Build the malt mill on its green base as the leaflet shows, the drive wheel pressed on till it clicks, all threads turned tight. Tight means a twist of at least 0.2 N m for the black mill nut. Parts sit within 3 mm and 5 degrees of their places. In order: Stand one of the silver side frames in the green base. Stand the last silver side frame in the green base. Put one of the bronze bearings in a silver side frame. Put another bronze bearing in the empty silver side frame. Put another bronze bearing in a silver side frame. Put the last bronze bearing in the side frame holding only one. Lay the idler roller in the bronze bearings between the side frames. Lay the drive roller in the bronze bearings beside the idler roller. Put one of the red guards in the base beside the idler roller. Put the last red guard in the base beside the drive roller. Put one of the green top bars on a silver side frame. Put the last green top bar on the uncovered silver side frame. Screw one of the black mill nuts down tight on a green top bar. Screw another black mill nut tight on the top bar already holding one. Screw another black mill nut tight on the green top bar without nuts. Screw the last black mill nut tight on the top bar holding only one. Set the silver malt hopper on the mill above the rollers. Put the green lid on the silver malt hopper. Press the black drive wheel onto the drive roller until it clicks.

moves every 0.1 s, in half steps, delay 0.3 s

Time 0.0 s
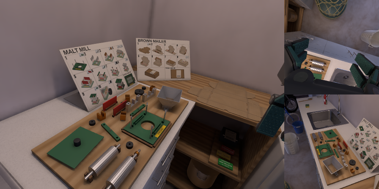C530 R544535276500600500451500413112e631440350

hold
B505500500
B518500500
B532500500
B539500500
B536500500
B523500500
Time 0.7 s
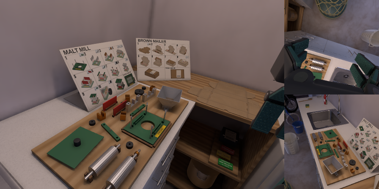C530 R541535277500600501451500413112e628440351

hold
hold
hold
hold
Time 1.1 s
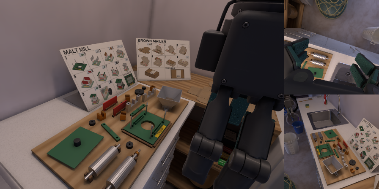C530 R528536285501600500451500413112e616440358

hold
hold
hold
R496492518500506500500
